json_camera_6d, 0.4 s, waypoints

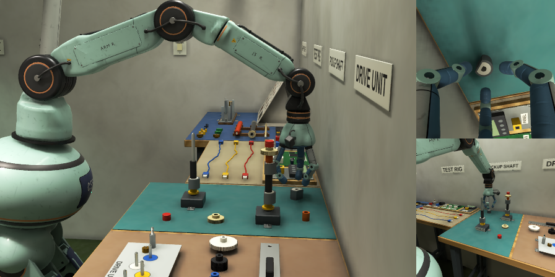R 230 104 1319, 0 98 20, -61 -16 77, 46, tips 0 -31 146, 27 16 146, -27 15 146. Base. Camera 1230, 0 -98 -20
{"arm": {"position": [0.230, 0.104, 1.319], "rotation": [-0.790, 0.118, -0.601, -0.613, -0.158, 0.774], "gripper": 0.046, "thumb": [0.000, -0.031, 0.146], "index": [0.027, 0.016, 0.146], "middle": [-0.027, 0.015, 0.146]}, "base": [0.000, 0.000, 0.000]}

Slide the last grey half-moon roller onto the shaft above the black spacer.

{"arm": {"position": [0.232, 0.112, 1.321], "rotation": [-0.788, 0.126, -0.603, -0.616, -0.151, 0.773], "gripper": 0.046, "thumb": [0.000, -0.031, 0.146], "index": [0.027, 0.016, 0.146], "middle": [-0.027, 0.015, 0.146]}, "base": [0.000, 0.000, 0.000]}
